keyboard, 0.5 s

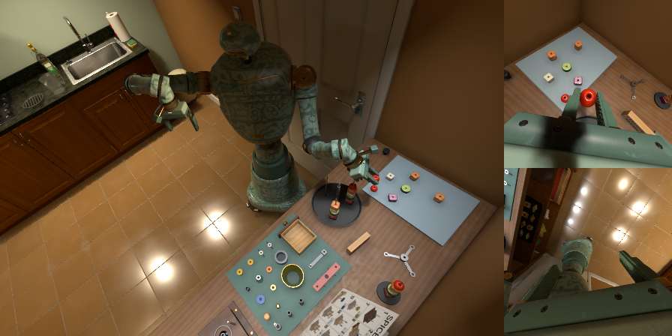R -424 700 756, 0 100 0, -99 0 16, 110. L 324 922 555, 66 72 -22, -32 0 -95, 28. Base. Camera 1980, -15 80 58, 98 19 0

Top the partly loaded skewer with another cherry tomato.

L> a105 r19 s42 e8 x2
